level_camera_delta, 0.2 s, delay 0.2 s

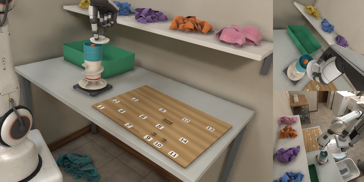R -149 265 1095, 1 100 -1, 32 0 95, 23, tips 21 36 176, 22 97 178, 9 64 90, -15 60 80, -31 60 72. Base. Camera 572, 4 44 90, 100 -8 0

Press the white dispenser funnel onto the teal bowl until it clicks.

R463504545501500501485t501516497i502485497m500500500r500500500l501500500 B500500500
